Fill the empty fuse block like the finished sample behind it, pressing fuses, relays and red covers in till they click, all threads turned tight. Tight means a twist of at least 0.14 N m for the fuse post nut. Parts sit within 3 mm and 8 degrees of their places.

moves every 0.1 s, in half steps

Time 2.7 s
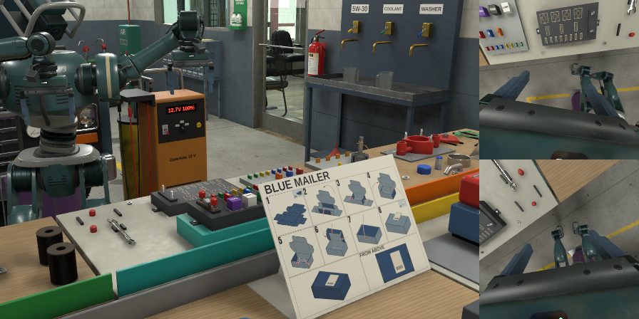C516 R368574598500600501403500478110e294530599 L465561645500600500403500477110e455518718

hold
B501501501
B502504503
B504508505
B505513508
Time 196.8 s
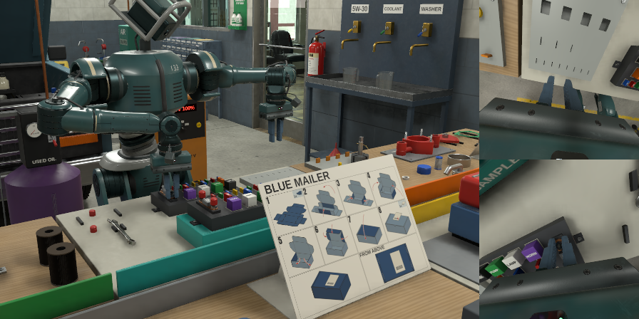C516 R452629592500600500403499477013e381565574 L533606667500600500416500445020e546559740

R498498500500520500500
R502500500500436500500
R504502501500392500500
R505500503500386500500
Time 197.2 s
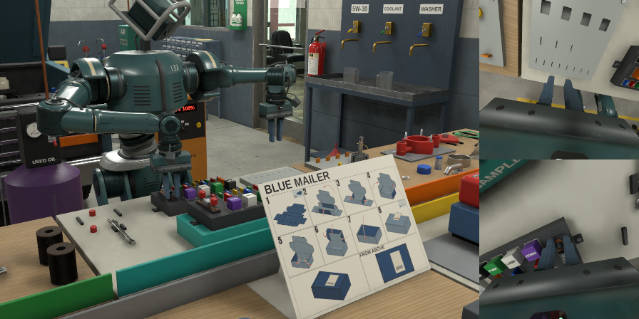C516 R452629592500600500411500454018e381565574 L533606667500600500416500445020e546559740

R503500503500384500500
R503500503500398500492
R502500500500478500500
R500500498500564500500
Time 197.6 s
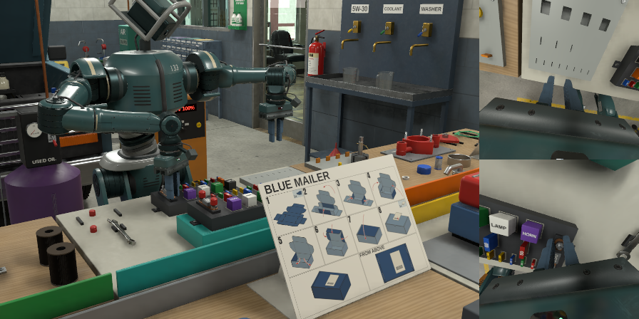C516 R453629593500600500455500411018e382564574 L533606667500600500416500445020e546559740

R497500497500608500500
R495500497500616500500e498502500
R496500499500616500500
R496500499500600500503
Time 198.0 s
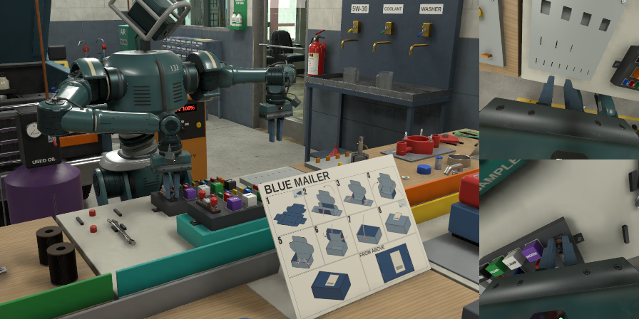C516 R452629592500600500403499477014e381565574 L533606667500600500416500445020e546559740

R498500500500520500500
R502500502500434500500
R504500501500394500500
R504500501500386500500
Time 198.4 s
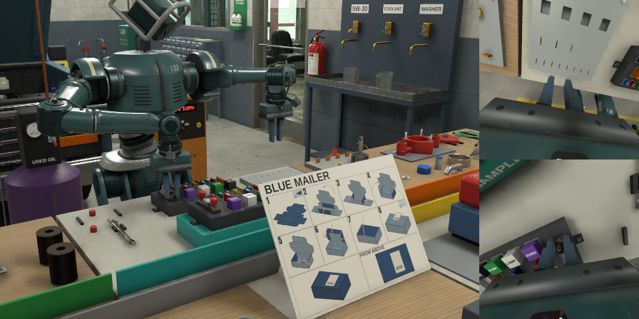C516 R453629592500600500411500454017e381565574 L533606667500600500416500445020e546559740

R503500503500384500500
R503500503500400500493
R500500500500478500500
R499500496500564500500e500498500
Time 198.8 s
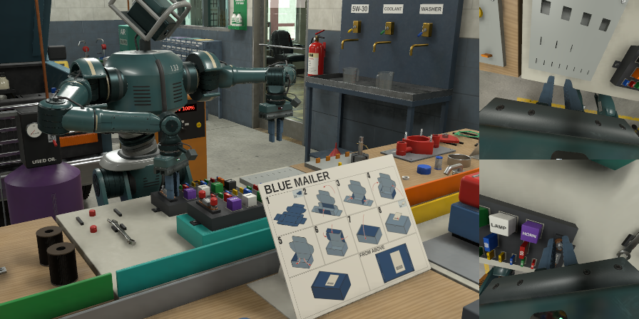C516 R453629593500600500450500413014e382564574 L533606667500600500416500445020e546559740

R497500497500608500500
R497500497500616500496
R495500497500616500505
R496498499500608500500
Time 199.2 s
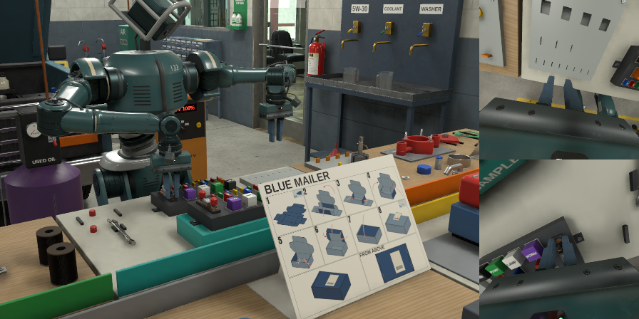C516 R452629592500600500403500477014e381565574 L533606667500600500416500445020e546559740

R498498498500568500500
hold
R500498498500504500500
hold
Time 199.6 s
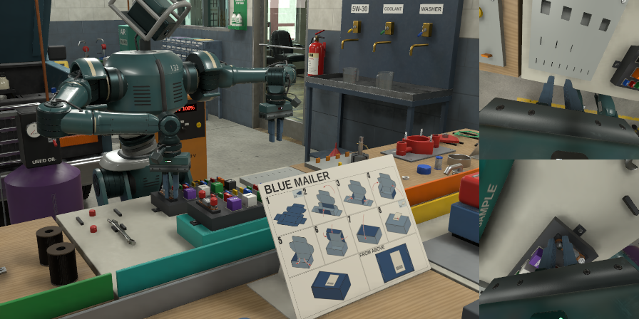C516 R452629592500600500400499507014e381566574 L533606667500600500416500445020e546559740

R500498498500492500510
R502498500500452500504
R502500502500410500500
R505500503500388500500
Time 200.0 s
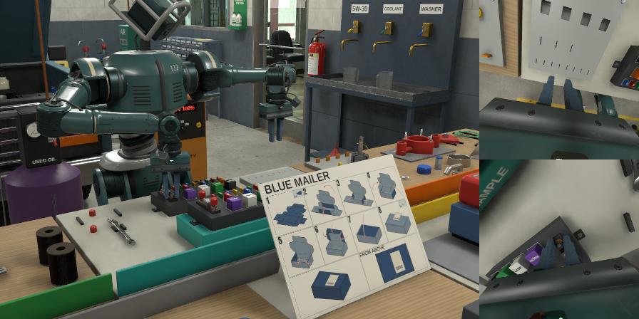C516 R452629592500600500401500484018e381566574 L533606667500600500416500445020e546559740

R504500501500384500500e506486499
R502500502498384500500
R503500503498398500492
R500500502500480500500
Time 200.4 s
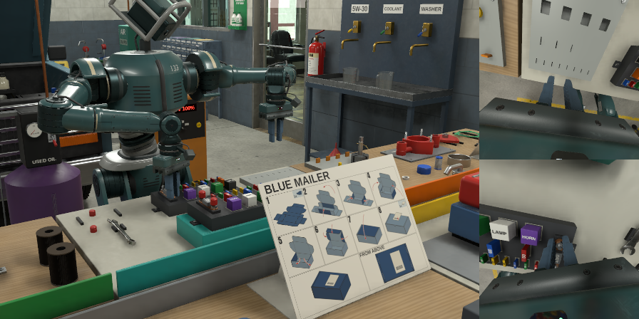C516 R453628593500600500453500412015e382563574 L533606667500600500416500445020e546559740

R498500498500566500500
R495500497500608500500
R495500497502614500496
R496500499502614500505
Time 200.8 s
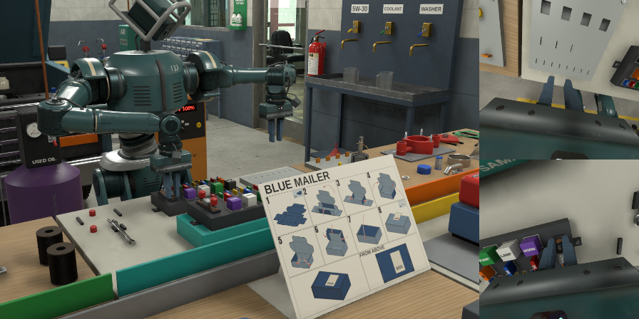C516 R453629592500600500410500456014e381565574 L533606667500600500416500445020e546559740

R496500499500600500510e498502500
R498500500500522500503
R502500502500436500500
R504502501500394500500
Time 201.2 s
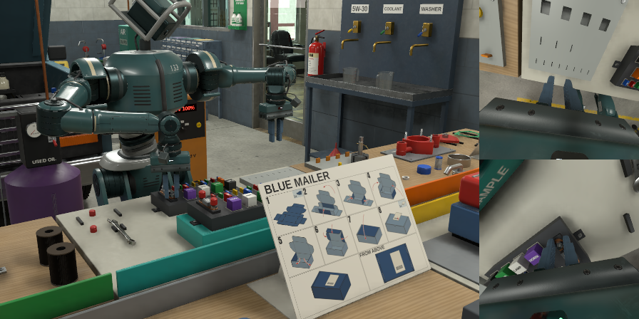C516 R452629592500600500401500483017e381565574 L533606667500600500416500445020e546559740

R504500501500384500500
R503500503500384500500
R503500503500402500493
R502500500500480500500
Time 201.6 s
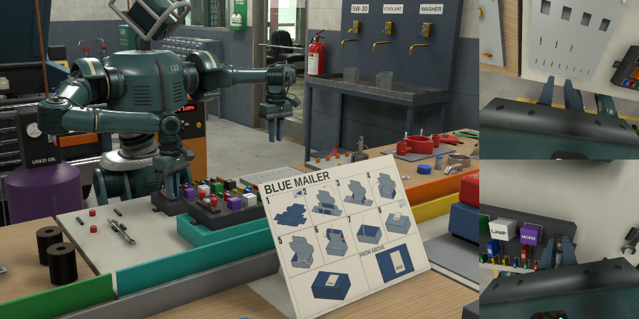C516 R453629593500600500446500416014e382564574 L533606667500600500416500445020e546559740

R499500496500564500500
R497500497500606500500e500498500
R495500497500616500497
R495500497500616500500
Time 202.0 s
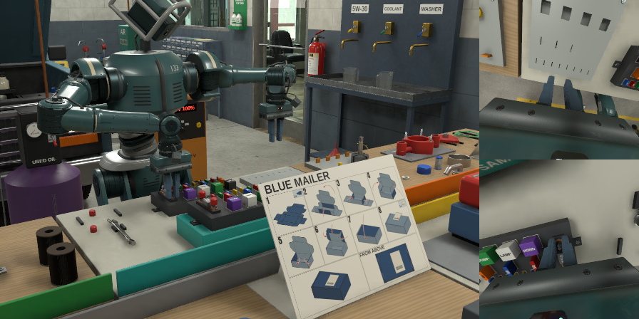C516 R453629592500600500410500457013e381564574 L533606667500600500416500445020e546559740

R496498499500600500505
R498498500500522500500
R502498500500436500500
R504500501500392500500
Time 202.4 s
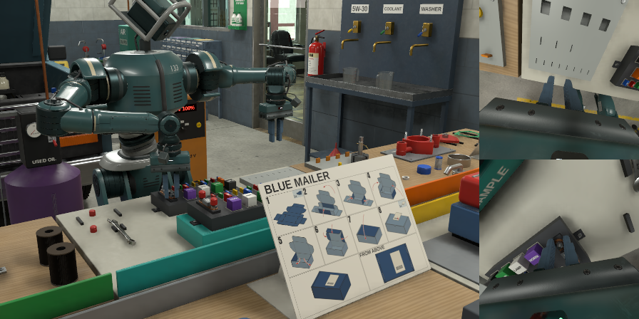C516 R452628592500600500404500474018e381565574 L533606667500600500416500445020e546559740

R505502503498384500500
R503500503498384500500
R503500503500400502492
R500500500500478502500
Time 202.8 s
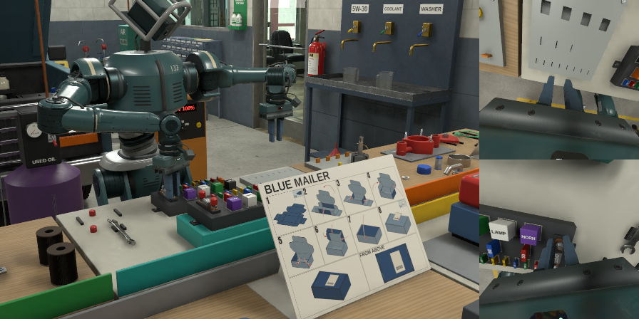C516 R453629593500600500452500412016e382564574 L533606667500600500416500445020e546559740

R500500498500564500500
R497500497500608498500
R495500497500616498500e492502500
R495500497500616500500
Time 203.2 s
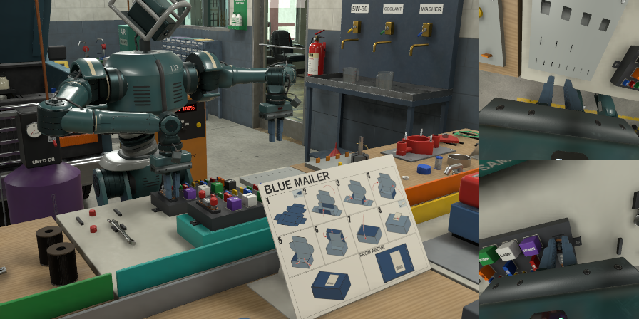C516 R453629592500600500410500457013e381565574 L533606667500600500416500445020e546559740

R496500499502600500505
R498500500500522500500
R502500500500436500500
R504500501500392500500
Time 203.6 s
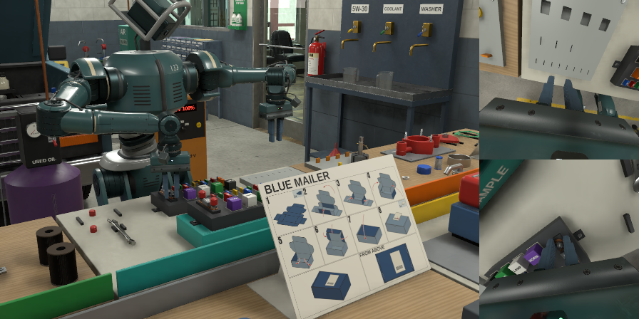C516 R452629592500600500401500483018e381565574 L533606667500600500416500445020e546559740

R504500501500386500500
R503500503498386500500
R503500503498400500493
R502500502500478500500
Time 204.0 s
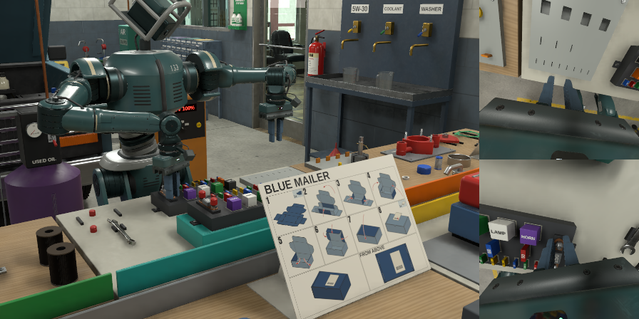C516 R453629593500600500453500412014e382564574 L533606667500600500416500445020e546559740

R500500498500564500500e500500500
R497500497500608500500
R497500497500616500497
R495500497502616500500
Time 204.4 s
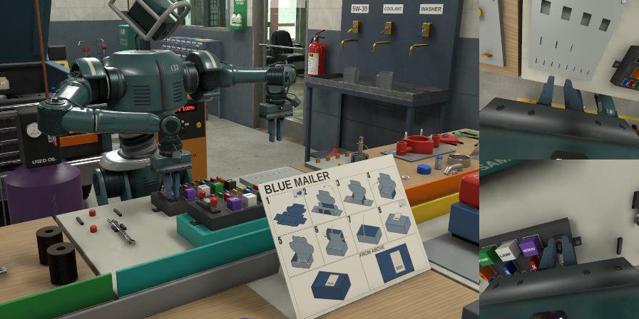C516 R453629592500600500410499457013e382565574 L533606667500600500416500445020e546559740

R496500499502608498500
R498498498500568500500
hold
R500498498500504500500
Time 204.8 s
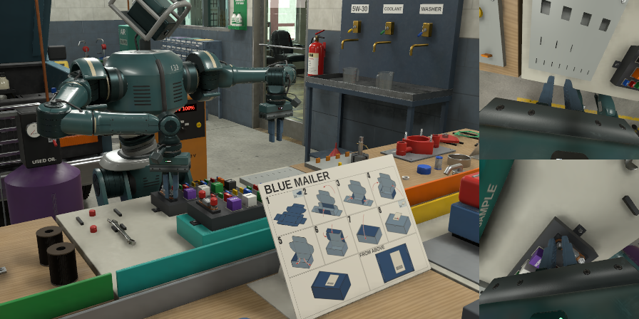C516 R452629592499600500400499507013e381566574 L533606667500600500416500445020e546559740

hold
R500498498500492500505
R502498500498452500500e506488499
R502498500498408500500
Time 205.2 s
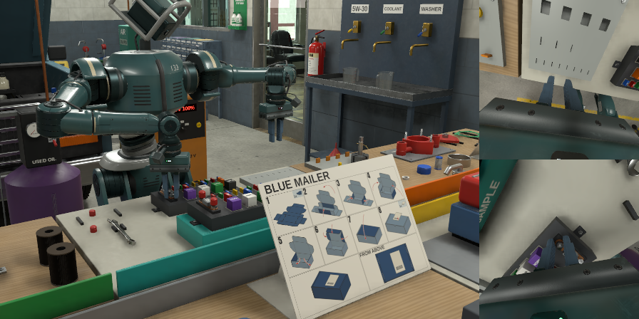C516 R452629592500600500400500501017e381565574 L533606667500600500416500445020e546559740

R505500503500388500500
R503502503500386502500
R502500502500384500500
R502500502500400500492
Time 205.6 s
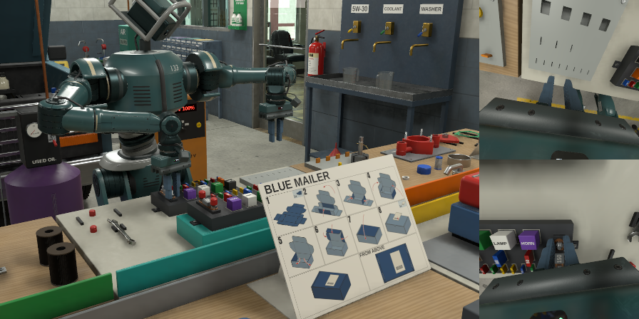C516 R453629593500600500438500421018e382564574 L533606667500600500416500445020e546559740

R500500500500478500500
R498500498500566500500
R497500497500608500500e498504500
R495500497500614500500
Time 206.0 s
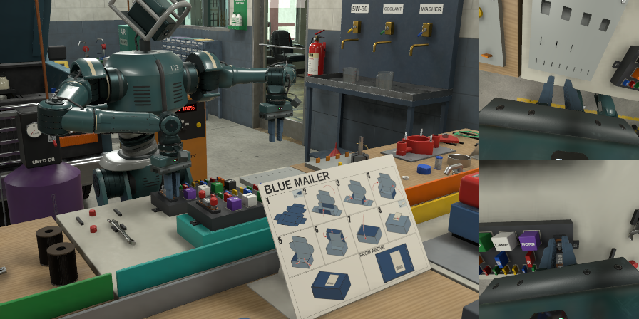C516 R453629593500600500428500431013e382564574 L533606667500600500416500445020e546559740

R495500497500616500500
R496500499500600500505
R498500500500520500500
R502500500500436500500
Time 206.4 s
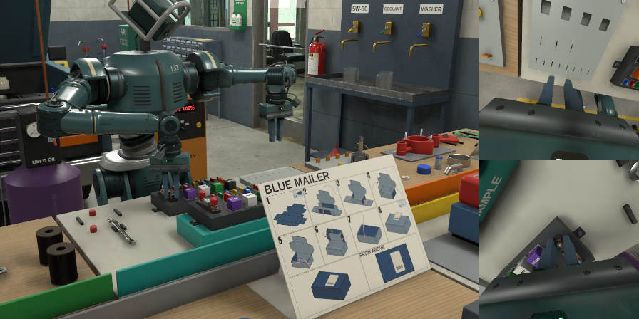C516 R452629592500600500400500491018e381566574 L533606667500600500416500445020e546559740

R504500501500394500500
R505500503500386500500e506486499
R503500503500384502500
R503500503500398500493
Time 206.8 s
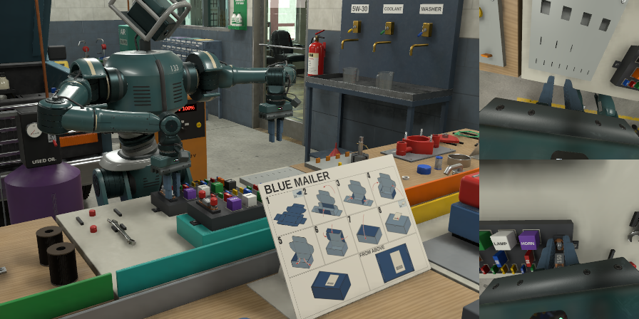C516 R453629593500600500438500422018e382563574 L533606667500600500416500445020e546559740

R500500500500478500500
R498500498500564500500
R497500497500608500500
R497500497500616500500
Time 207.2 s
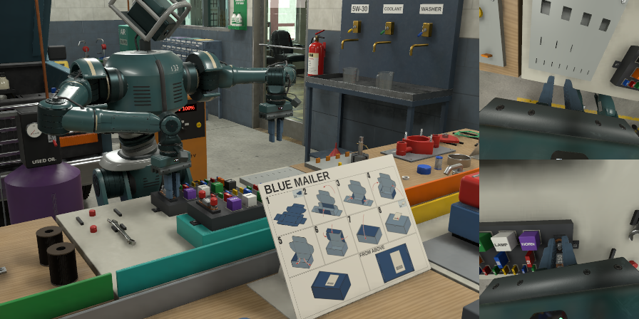C516 R453629592500600500421500439013e382564574 L533606667500600500416500445020e546559740

R495500497500616500497
R496500499500600500505
R498500498500520500500e500496500
R502500500500436500500
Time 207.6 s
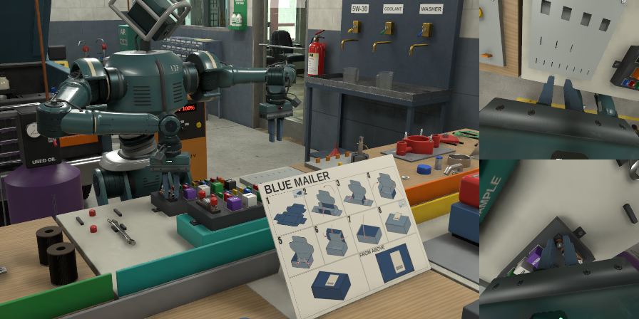C516 R452629592499600500400499491018e381566574 L533606667500600500416500445020e546559740

R504498501500392500500
R505500503500384500500
R505500503500384500500
R503500503500400500492
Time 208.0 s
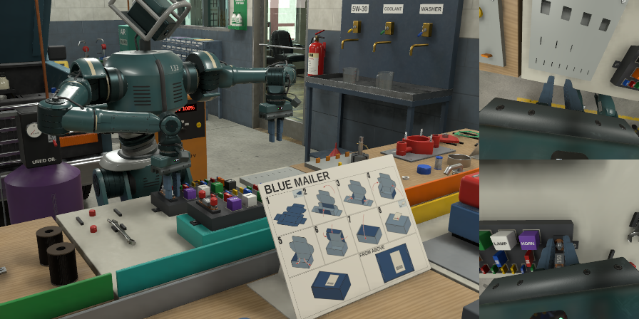C516 R453629593500600500438500422018e382564574 L533606667500600500416500445020e546559740

R500500500500478500500
R498500498500564500500
R497500497500608500500e500498500
R495500497500616500500
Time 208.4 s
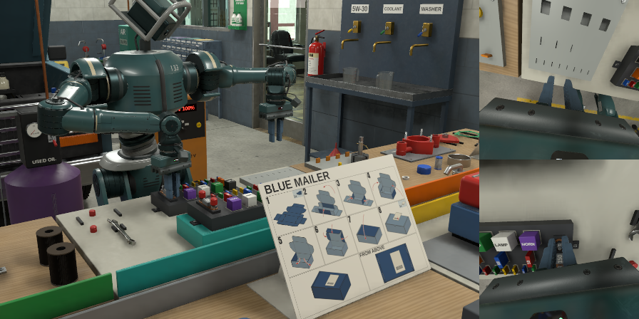C516 R453629592500600500421500439013e382564574 L533606667500600500416500445020e546559740

R496500499500616500500
R496500499500598500505
R498500500500520500500
R502500500500436500500
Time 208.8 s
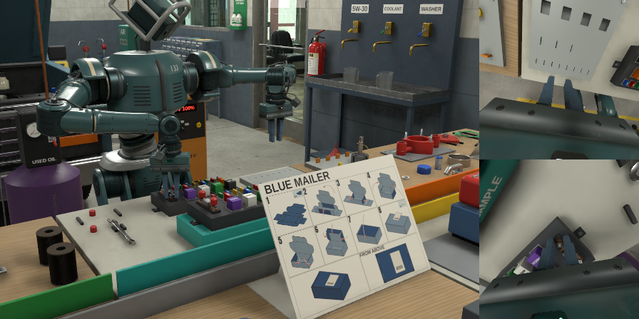C516 R452629592500600500400500491018e381565574 L533606667500600500416500445020e546559740

R504500501500394500500
R504500501500386500500
R503500503500384500500
R503500503500400500492
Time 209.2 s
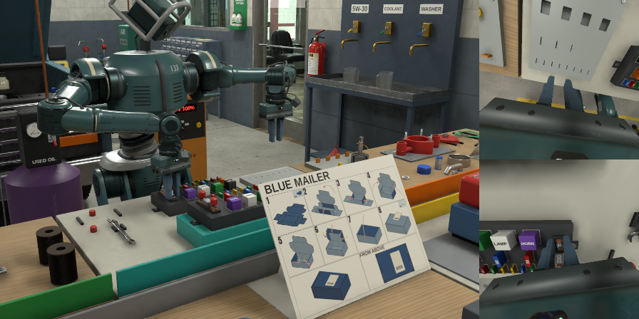C516 R453629592500600500438500422018e382564574 L533606667500600500416500445020e546559740

R500500502500478500500
R498500498500564500500
R497500497500608500500
R495500497500614500500e498500500
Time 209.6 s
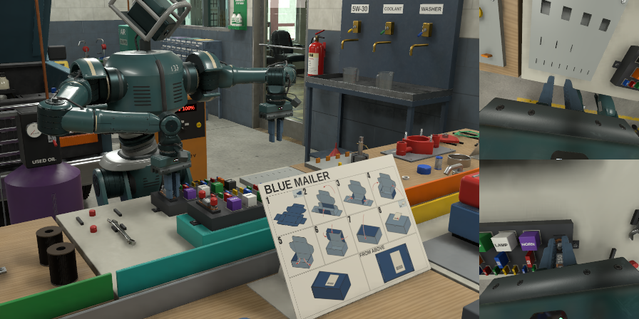C516 R453629592500600500421500439013e382565574 L533606667500600500416500445020e546559740

R495500497500614500500
R496500499500608500500
R498500498500570500500
hold
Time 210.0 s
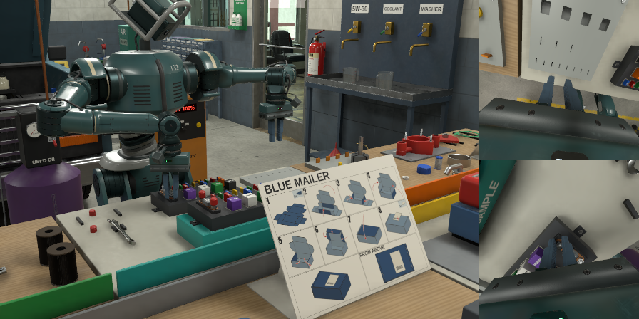C516 R452629592500600500400500505013e381565574 L533606667500600500416500445020e546559740

R500500500500504500500
hold
hold
R502500500500452500505
